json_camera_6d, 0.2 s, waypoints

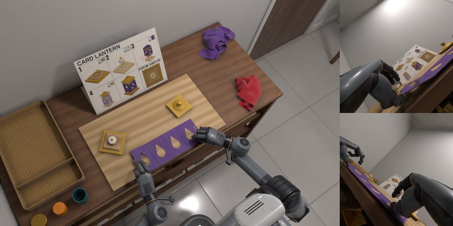R 127 116 1480, -80 0 60, -50 -55 -67, 2, tips 17 34 123, 25 61 125, 6 44 75, -13 40 67. L -133 251 1377, -44 -40 81, 11 86 49, 36, tips 17 -20 124, 26 -73 125, 6 -73 125, -13 -40 67. Camera 2239, 8 -45 -89
{"right": {"position": [0.127, 0.116, 1.480], "rotation": [-0.333, 0.834, -0.441, -0.500, -0.552, -0.667], "gripper": 0.002, "thumb": [0.017, 0.034, 0.123], "index": [0.025, 0.061, 0.125], "middle": [0.006, 0.044, 0.075], "ring": [-0.013, 0.040, 0.067]}, "left": {"position": [-0.133, 0.251, 1.377], "rotation": [0.893, -0.307, 0.330, 0.115, 0.863, 0.492], "gripper": 0.036, "thumb": [0.017, -0.020, 0.124], "index": [0.026, -0.073, 0.125], "middle": [0.006, -0.073, 0.125], "ring": [-0.013, -0.040, 0.067]}}

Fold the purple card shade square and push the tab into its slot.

{"right": {"position": [0.126, 0.118, 1.483], "rotation": [-0.333, 0.834, -0.441, -0.502, -0.552, -0.665], "gripper": 0.005, "thumb": [0.017, 0.031, 0.124], "index": [0.025, 0.062, 0.125], "middle": [0.006, 0.044, 0.075], "ring": [-0.013, 0.040, 0.067]}, "left": {"position": [-0.117, 0.242, 1.379], "rotation": [0.891, -0.287, 0.351, 0.084, 0.865, 0.495], "gripper": 0.036, "thumb": [0.017, -0.020, 0.124], "index": [0.026, -0.073, 0.125], "middle": [0.006, -0.073, 0.125], "ring": [-0.013, -0.040, 0.067]}}
